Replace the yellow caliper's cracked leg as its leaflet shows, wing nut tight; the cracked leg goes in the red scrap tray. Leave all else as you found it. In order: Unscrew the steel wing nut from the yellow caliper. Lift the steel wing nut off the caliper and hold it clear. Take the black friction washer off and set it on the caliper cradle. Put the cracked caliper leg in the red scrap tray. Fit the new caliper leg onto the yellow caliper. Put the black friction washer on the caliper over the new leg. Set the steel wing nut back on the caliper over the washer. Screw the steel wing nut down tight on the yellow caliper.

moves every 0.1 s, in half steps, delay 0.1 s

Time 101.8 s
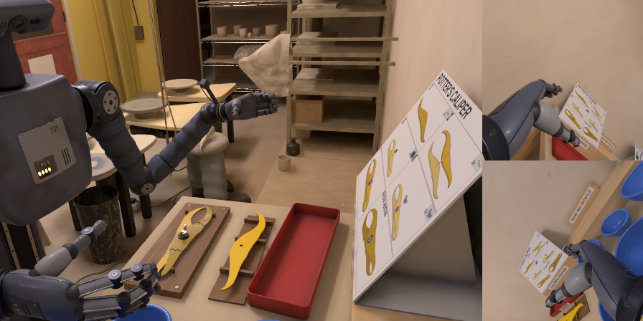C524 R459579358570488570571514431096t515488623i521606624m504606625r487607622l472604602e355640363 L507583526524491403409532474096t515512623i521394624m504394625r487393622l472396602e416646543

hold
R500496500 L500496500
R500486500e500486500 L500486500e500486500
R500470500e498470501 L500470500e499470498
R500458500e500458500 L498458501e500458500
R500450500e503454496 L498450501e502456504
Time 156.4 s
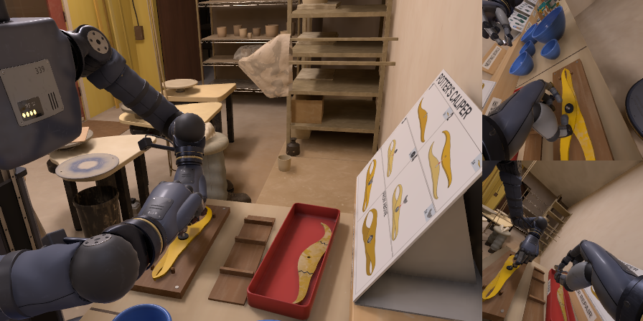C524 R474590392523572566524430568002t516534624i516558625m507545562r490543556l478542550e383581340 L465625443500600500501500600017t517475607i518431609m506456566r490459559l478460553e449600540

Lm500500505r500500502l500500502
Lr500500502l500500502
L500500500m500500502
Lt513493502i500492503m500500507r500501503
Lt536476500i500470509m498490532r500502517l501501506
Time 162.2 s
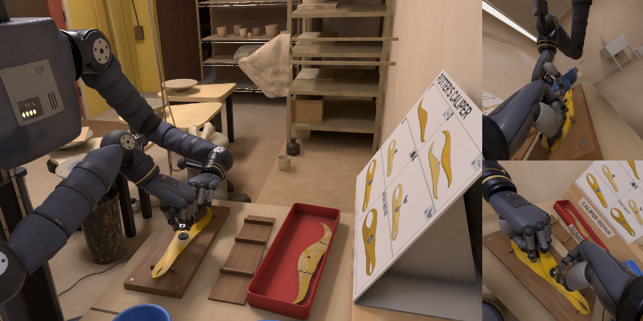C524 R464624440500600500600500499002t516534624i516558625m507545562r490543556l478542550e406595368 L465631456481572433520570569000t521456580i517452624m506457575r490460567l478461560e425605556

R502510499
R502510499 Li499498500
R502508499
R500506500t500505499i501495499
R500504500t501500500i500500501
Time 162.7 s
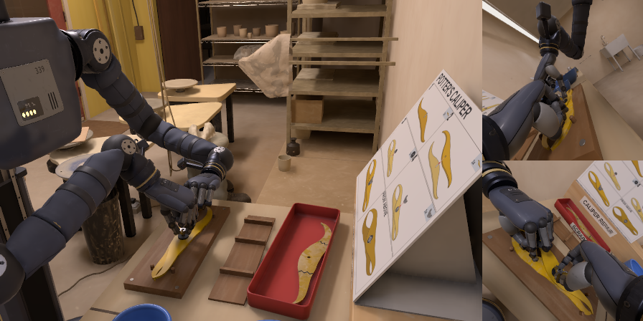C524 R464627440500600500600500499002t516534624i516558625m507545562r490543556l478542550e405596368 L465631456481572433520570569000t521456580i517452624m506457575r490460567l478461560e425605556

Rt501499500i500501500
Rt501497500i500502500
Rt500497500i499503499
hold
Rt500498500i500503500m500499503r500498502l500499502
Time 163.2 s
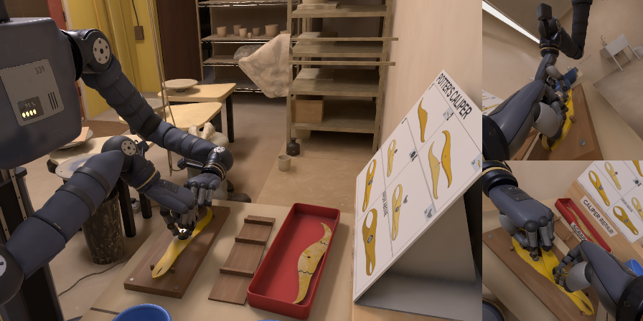C524 R464627440500600500600500499007t516531624i516561625m507545562r490543556l478542550e405596368 L465631456481572433520570569000t521456580i517452625m506457575r490460567l478461560e425605556

Rt499498500i500502500m500499504r500499504l500499503 Li499498500
Ri500502500m499499508r500498507l501498506 Li499497500
Rm499500505l500500504
Rr500500504l500500502 Li499497500
Rm500500502r500500502l500500502 Li499496500
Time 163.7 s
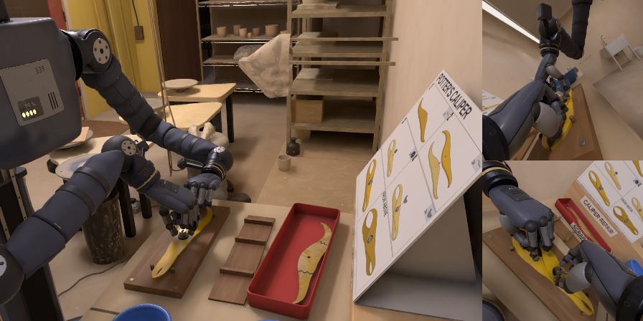C524 R464627440500600500600500499010t515529624i515565625m506543569r490541562l478540556e405596368 L465631456481572433520570569000t521456580i517451625m506457575r490460567l478461560e425605556

Rm500500502r500500502
R488496486500498500500t500491500i500509500m500500502 Li499496501
R464488464500490500500m500500502r500500502l500500502 Li499496501
R450488467500484500500m500500502r500499501 Li499496501
R451494491500482500500t500497500m500500502r500499501e475490468 Li499495501
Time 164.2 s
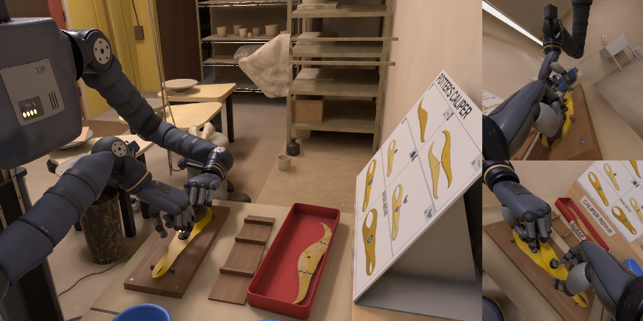C524 R459625435500600500600500504023t515521624i515574625m506543572r490541565l478540559e402596364 L465631456481572433520570569000t521456580i517450625m506457575r490460567l478461560e425605556

R465500520500482500500m500500502l501499501e495496491 Li499495501
R489500539500482500500i500496500
R513500543501482502500
R533500535501482502500i501496500 Li499495501
R541502515503480501500
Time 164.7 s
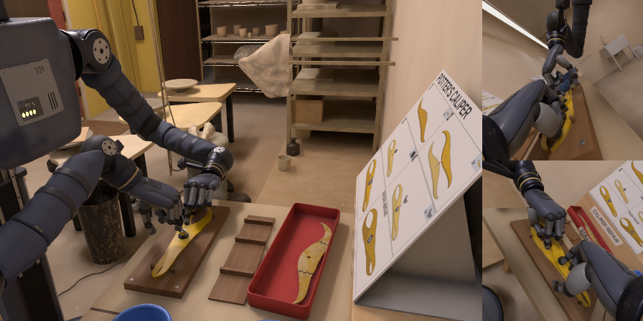C524 R455625441500600499598500520023t515519624i514571625m506543574r490540566l479539560e402595362 L465631456481572433520569569000t521456580i517450625m506457575r490460567l478461560e425605556

R543504483500480500500i501503501
R526502458500482500500i500504501
R502500441500484500500i499505501
R481498445500484500500i499504500
R465500462500484500500 Li500498500
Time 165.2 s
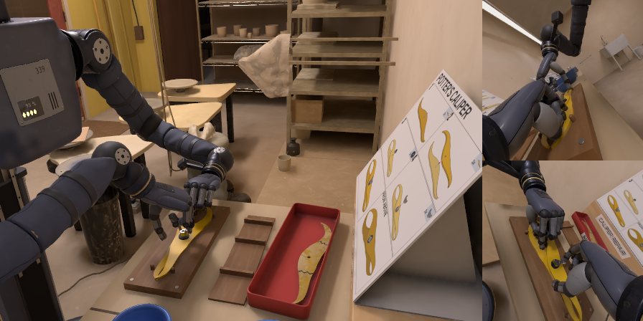C524 R460625435500600500593500537026t515519624i516577626m506543574r490540566l479539560e401589356 L465631456481572433520570569000t521456580i516448626m506457575r490460567l478461560e425605556

R461502493500482500500i499497499 Li500498500
R469502523500482500500i500496499 Li500499500
R489502541501482502500i500496500e523500515
R515500548501482502500i501496500e539498525
R534500537500482500500e541494524
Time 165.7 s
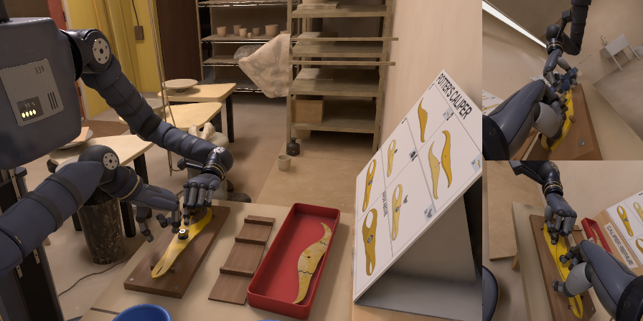C524 R454625437500600500585500552024t515519624i514573625m506543574r490540566l479539560e398587351 L465631456481572433520570569000t521456580i517449625m506457575r490460567l478461560e425605556

R545502513500482500500e532484511
R543502483500482500500i500503500
R531500455500484500500i500504500
R511500443502484499500i499504501 Li499499500
R489500443502484499500
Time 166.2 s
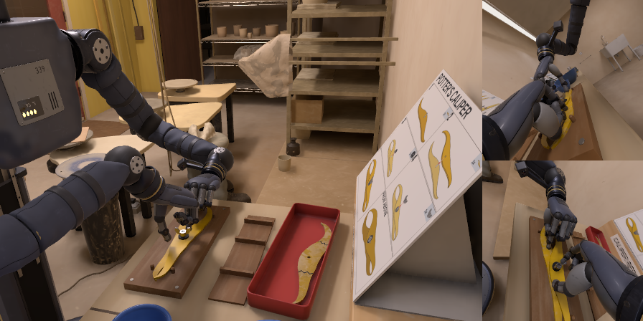C524 R462625436500600500575500566025t515519624i516575625m506543574r490540566l479539560e404582352 L465631456481572433520570569000t521456580i517448626m506457575r490460567l478461560e425605556

R473500460500484500500 Li499500500
R463500489500482500500i500496499
R468502521500482500500i500495499 Li500501499
R484502544498482501500i501495499 Li500502499
R505500549498482501500i501496500
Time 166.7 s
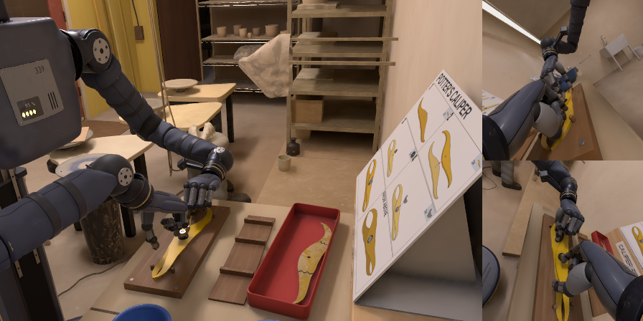C524 R456625432500600500564500577025t515519624i514575625m506543574r490540566l479539560e398579345 L465631456481572433520570569000t521456580i517449625m506457575r490460567l478461560e425605556

R525502541501482502500
R542502517501482502500i500502501 Li500499500
R548500485500482500500i500504501
R538500460500484500500i500505500
R521500444499484498500
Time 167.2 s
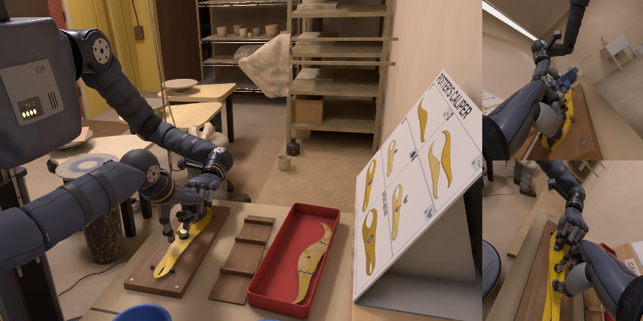C524 R464625437499600500549500587023t515519624i516572626m506543574r490540566l479539560e407577351 L465631456481572433520570569000t521456580i517449625m506457575r490460567l478461560e425605556

R497502445500484500500i499501500
R476502461500484500500
R464500491500482500500i500496500
R463500523500482500500i500495500
R476500541500482500500i501495499e521500514
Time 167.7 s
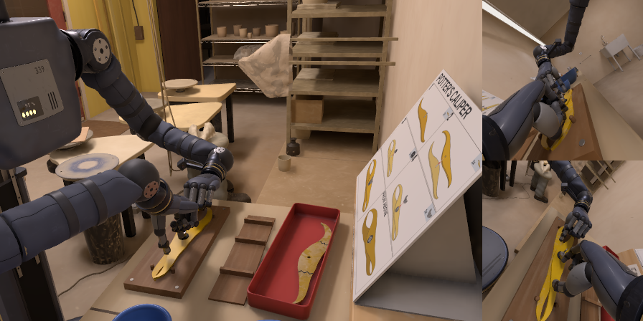C524 R460625429500600500534500594026t515519624i514577626m506543574r490540566l479539560e402574345 L465631456481572433520570569000t521456580i517450625m506457575r490460567l478461560e425605556

R498502550500482500500
R523502540500482500500
R541502519499482503500i500503501 Li499499500
R549500491500482500500i499504501
R545500466500482500500i499504501
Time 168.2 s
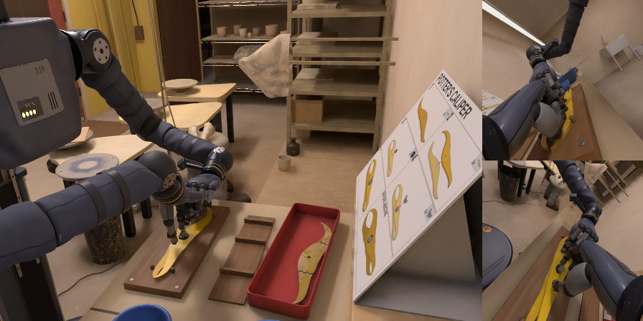C524 R463626438499600500518500598023t515519624i516571625m506543574r490540566l479539560e411574352 L465631456481572433520570569000t521456580i517449625m506457575r490460567l478461560e425605556

R529500452500484500500i499503500
R504502451500484500500i499499500
R481502467500484500500
R465500493500484500500i500496500
R466500508500486500500i501495500
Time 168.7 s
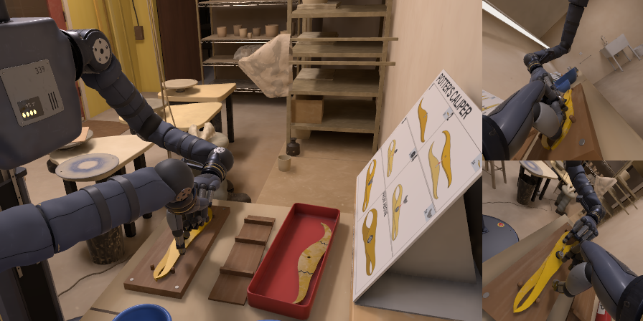C524 R465626428500600500502500600026t515519624i514578626m506543574r490540566l479539560e411573351 L465631456481572433520570569000t521456580i517449625m506457575r490460567l478461560e425605556

R481502507i501495500
Ri502496500
hold
hold
R498492501t500503500i502494500
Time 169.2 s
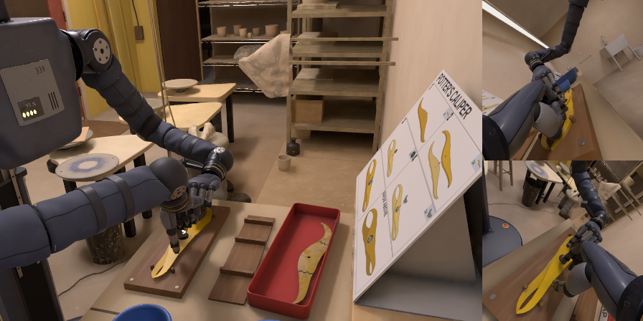C524 R463625429501600500498500600024t515519624i514573625m506543574r490540566l479539560e410573350 L465631456480572433520570569000t521456580i517449625m506457575r490460567l478461560e425605556

R502482504498498501500t500511500i501494500
R505482518498496501500t500512500i500494500
R506490533500492500500t500506500i500495500
R506496542500492500500t500504500i500495500
R506496542500492500500t500507498i501491498m500500499r500500499l500500499e529496526
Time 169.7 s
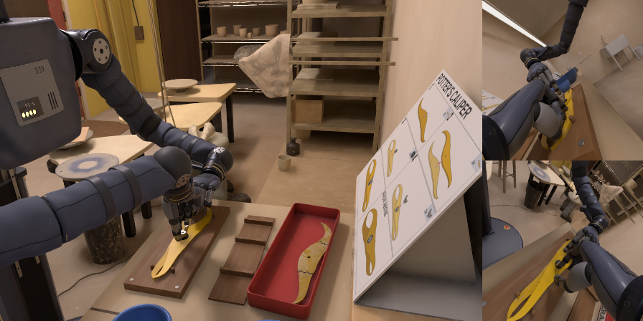C524 R463622434500600500494500600009t515530624i515565626m506543574r490540566l479539560e413572353 L465631456481572433520570569000t521456580i517449625m506457575r490460567l478461560e425605556

R504496529500492500500t500502500i500498500m500501500r499500500
R504500516500494500500t501508498i501491498m500500499r500500499
R503512505t500497501i500502501m500500501r500500501
R501520502t500497501l500500501
R500522500i499505501
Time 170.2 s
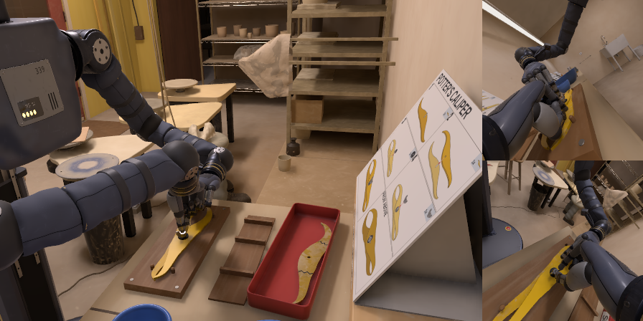C524 R464623440500600500489500599001t515535624i516558625m506543574r490540566l479539559e418572358 L465631456481572433520570569000t521456580i517449625m506457575r490460567l478461560e425605556

R500518500
hold
R502502499i500501500
hold
hold
R502500499500540500500
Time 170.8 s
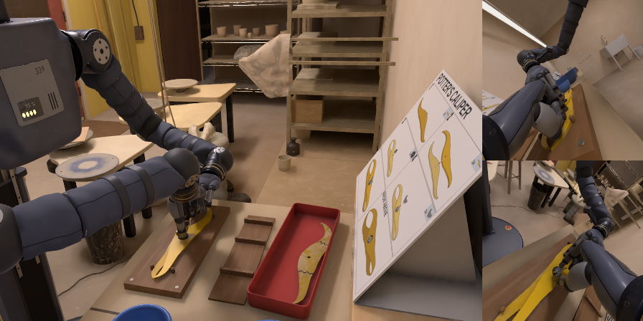C524 R464626440500600500489500599006t515531625i516562625m506544575r490540567l478539560e417574358 L465631456481572433520570569000t521456580i517449625m506457575r490460567l478461560e425605556

R500502500500580500500
R499500498500592500500e454522472 Li500500499
R501500497500590500500
R502500499502580499500t502501500i499499500
R504500498502566499500
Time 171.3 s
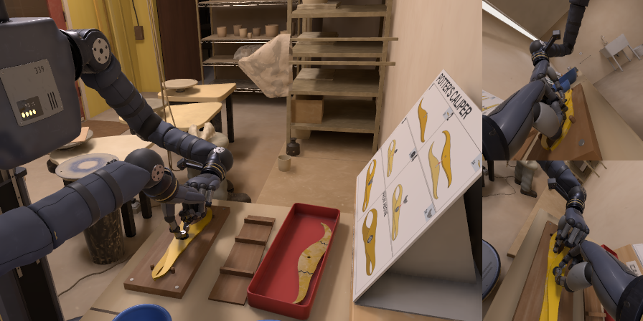C524 R464626440499600500556501583007t513531625i516563626m506544575r490540567l478539560e409578353 L465631456481572433520570569000t521456580i517449625m506457575r490460567l478461560e425605556

R504500498500556500500
R504500498497552499500t504502499i499498499
R504500498499554498500t505502499
R503500496500554500500t506503499
R503500496500552500500t507504500
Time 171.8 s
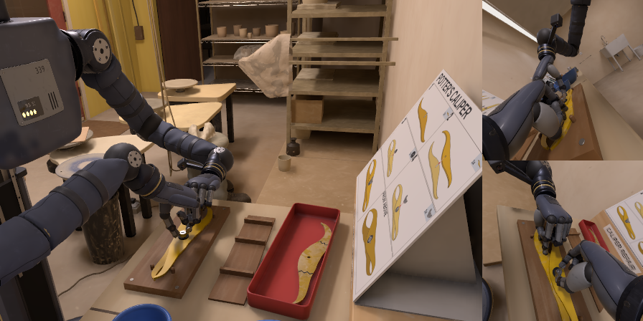C524 R464626440500600501590500544008t512530624i516562625m506544575r490540567l478539560e405588357 L465631456481572433520570569000t521456580i517449625m506457575r490460567l478461560e425605556

R503500496498552501500t505503500
R501500497498554501500t504508498i500494498m500500498r500500498l501500499
R501500497498554501500t505513497i501489497m500500497r500500497l501500497e511524544
R502500495497544499500t506512497m500500497
R502500495497530499500m500500497r500500497l501500497
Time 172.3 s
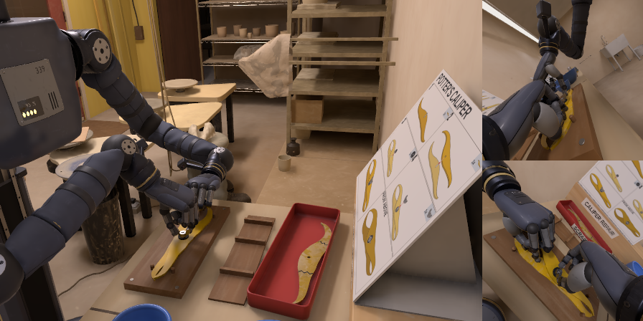C524 R464626441500600501600500498006t508531624i517560625m506544572r490540564l479539558e405596368 L465631456481572433520570569000t521456580i517449625m506457575r490460567l478461560e425605556

R500500496498522501500t508509498i500492497m500500497r500500497l501500497 Li500501499
R499500494498520501500t508507499i499495498m500500497r500500497
R499500494498520501500t508504500i499497499m500500497r500500497l500500498
R497500495498518501500t507501501i499498500m500500497r500501498l500501499
R497500495498518501500i499499500m500500499r500502499 L497508499502500499500
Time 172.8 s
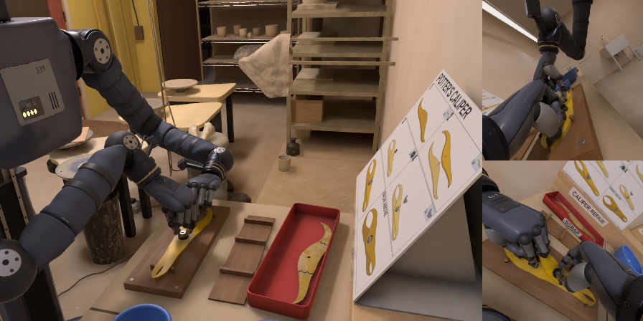C524 R464626441500600501598500478002t507534623i517559625m506544568r490540560l479539554e406599374 L465631456481572433520570569000t521456580i517449625m506457575r490460567l478461560e425605556

R496500493498520501500t508500501i498499500m500500501r500501501l500501501
R497502495498520501500i498500500m500500502r499501502l500500502
R499502494499518503500t507499501m500500503r499500503l500500502
R496502493499518503500m500500503l500500502
R496502493498520501500r500500502
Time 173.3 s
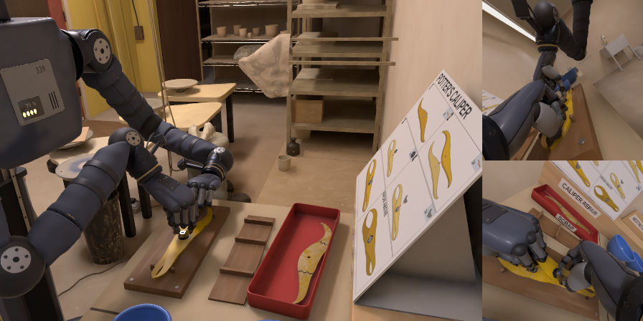C524 R464626441500600501593500463002t506534623i517560626m506544570r490541562l479540556e407601379 L465631456481572433520570569000t521456580i517449625m506457575r490460567l478461560e425605556

R496502493498520501500t509499501i498501500m500500502l500499501
R497502495498518501500l501499501e507502514
R496502496498518501500r500499501
R496502496498520501500t510499501m500500501
R496502496499520503500l500500501e515490508 Li500502499
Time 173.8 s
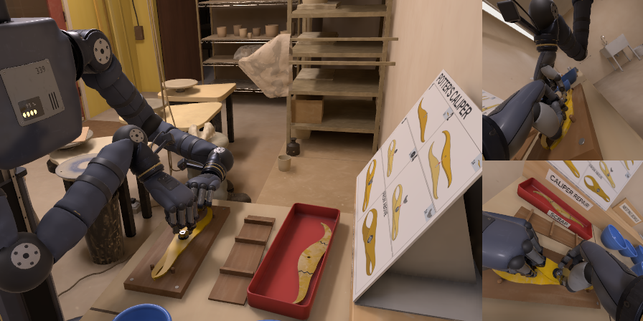C524 R465626441501600501586500448003t505534623i518560626m506544572r490540564l479539558e408602383 L465631456481572433520570569000t521456580i517449625m506457575r490460567l478461560e425605556

R496502496499518503500r500500501e534468492
R497502495498514501500e533468490
hold
R496502496499504503500
hold
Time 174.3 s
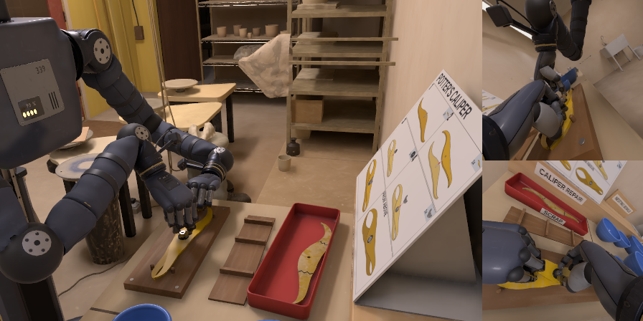C524 R465626440501600501580499440003t504534623i518559625m506544573r490540565l479539559e414597383 L465631456481572433520570569000t521456580i517449625m506457575r490460567l478461560e425605556

R499500498500500500500 L499508498
hold
hold
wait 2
R500500500500500500500
hold
